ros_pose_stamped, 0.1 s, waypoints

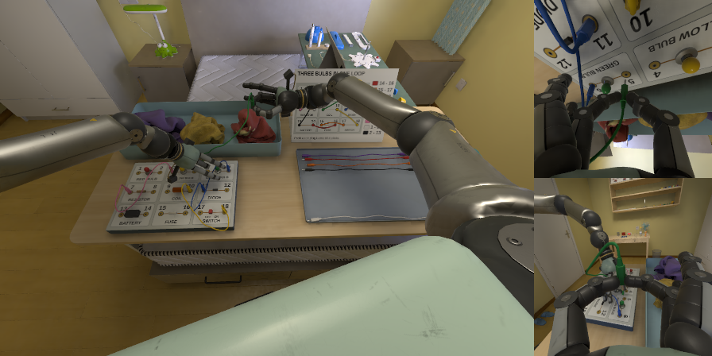R 675 -158 287, 7 100 1, 100 -7 -1, 5, tips 0 -13 129, 23 82 143, 0 9 130, -23 83 143. L 666 45 91, 30 -37 -88, 75 66 -2, 4, tips 0 13 144, 23 -78 145, 0 -9 146, -23 -78 145. Base. Head -19 54. Camera 126 -24 686, 55 -19 -81, -32 -95 0
right_pose: {position: {x: 0.6754, y: -0.1580, z: 0.2874}, orientation: {x: -0.516, y: -0.478, z: -0.519, w: 0.487}}
right_gripper: {position: 0.0046}
right_thumb: {thumb_x: 0.0000, thumb_y: -0.0134, thumb_z: 0.1287}
right_index: {index_x: 0.0230, index_y: 0.0822, index_z: 0.1430}
right_middle: {middle_x: 0.0000, middle_y: 0.0089, middle_z: 0.1304}
right_ring: {ring_x: -0.0230, ring_y: 0.0828, ring_z: 0.1428}
left_pose: {position: {x: 0.6658, y: 0.0452, z: 0.0914}, orientation: {x: 0.399, y: 0.884, z: -0.112, w: 0.218}}
left_gripper: {position: 0.0041}
left_thumb: {thumb_x: 0.0000, thumb_y: 0.0129, thumb_z: 0.1441}
left_index: {index_x: 0.0230, index_y: -0.0779, index_z: 0.1447}
left_middle: {middle_x: 0.0000, middle_y: -0.0089, middle_z: 0.1458}
left_ring: {ring_x: -0.0230, ring_y: -0.0778, ring_z: 0.1448}
base: {forward: 0.0000, left: 0.0000, turn_left: 0.000}
head: {pan: -0.323, tilt: 0.944}

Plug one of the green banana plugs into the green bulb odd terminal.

right_pose: {position: {x: 0.6751, y: -0.1593, z: 0.2875}, orientation: {x: -0.514, y: -0.482, z: -0.519, w: 0.484}}
right_gripper: {position: 0.0000}
right_thumb: {thumb_x: 0.0000, thumb_y: -0.0114, thumb_z: 0.1267}
right_index: {index_x: 0.0230, index_y: 0.0828, index_z: 0.1428}
right_middle: {middle_x: 0.0000, middle_y: 0.0030, middle_z: 0.1265}
right_ring: {ring_x: -0.0230, ring_y: 0.0825, ring_z: 0.1430}
left_pose: {position: {x: 0.6668, y: 0.0474, z: 0.0834}, orientation: {x: 0.399, y: 0.884, z: -0.112, w: 0.218}}
left_gripper: {position: 0.0000}
left_thumb: {thumb_x: 0.0000, thumb_y: -0.0086, thumb_z: 0.1329}
left_index: {index_x: 0.0230, index_y: -0.0781, index_z: 0.1445}
left_middle: {middle_x: 0.0000, middle_y: 0.0238, middle_z: 0.1255}
left_ring: {ring_x: -0.0230, ring_y: -0.0777, ring_z: 0.1448}
base: {forward: 0.0004, left: -0.0006, turn_left: 0.001}
head: {pan: -0.321, tilt: 0.944}
